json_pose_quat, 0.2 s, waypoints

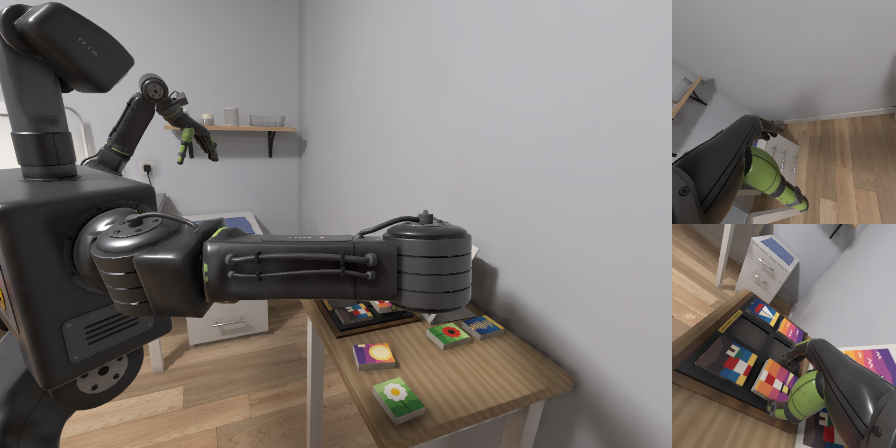R 520 -301 44, -1 1 -100, 59 81 0, 50, tips 15 13 124, 24 78 125, 7 78 125, -10 43 56, -22 42 51. L 476 349 306, 0 0 -100, -100 0 0, 96, tips 15 12 123, 21 -106 124, 4 -106 125, -13 -107 122, -28 -104 102. Base. Camera -131 -610 447, 78 55 -30, 59 -81 3
{"right": {"position": [0.520, -0.301, 0.044], "rotation": [0.004, -0.310, -0.951, -0.003], "gripper": 0.050, "thumb": [0.015, 0.013, 0.124], "index": [0.024, 0.078, 0.125], "middle": [0.007, 0.078, 0.125], "ring": [-0.010, 0.043, 0.056], "little": [-0.022, 0.042, 0.051]}, "left": {"position": [0.476, 0.349, 0.306], "rotation": [0.001, 0.707, -0.707, 0.000], "gripper": 0.096, "thumb": [0.015, 0.012, 0.123], "index": [0.021, -0.106, 0.124], "middle": [0.004, -0.106, 0.125], "ring": [-0.013, -0.107, 0.122], "little": [-0.028, -0.104, 0.102]}, "base": [0.000, 0.000, 0.000]}

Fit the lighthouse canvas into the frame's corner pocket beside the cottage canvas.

{"right": {"position": [0.522, -0.300, 0.041], "rotation": [0.001, -0.289, -0.957, 0.000], "gripper": 0.036, "thumb": [0.016, 0.026, 0.123], "index": [0.023, 0.072, 0.125], "middle": [0.006, 0.072, 0.124], "ring": [-0.011, 0.043, 0.055]}}
